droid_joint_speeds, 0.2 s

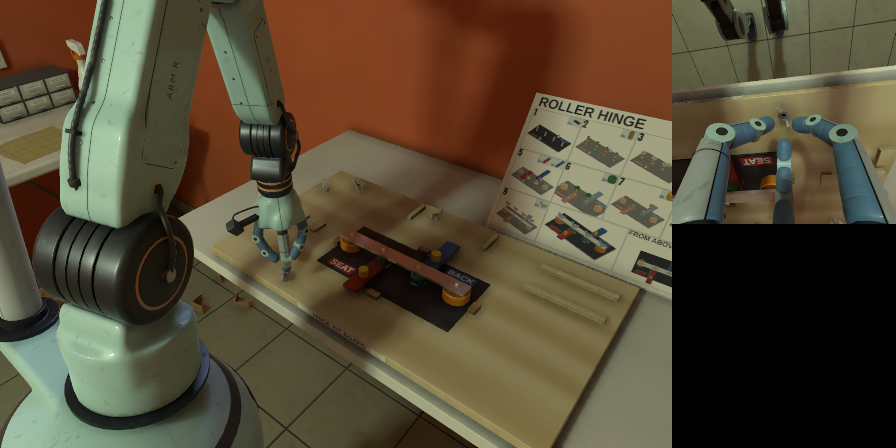R joints -18 19 137 -9 17 -26, 296 99 71, 0 0 -100, 62 79 0, 24, tips 0 -21 146, 17 10 146, -17 10 146. Torso joints 279. Base. Camera -188 -453 650, 62 54 -57, 64 -77 -4

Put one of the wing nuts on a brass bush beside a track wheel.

[0.00, 0.08, 0.01, -0.05, -0.09, 0.05, 0.80, 0.000, 0.000, 0.000, 0.000, 0.000, 0.000, 0.000, 0.000, 0.000, 0.000, 0.000, 0.000, 0.00]
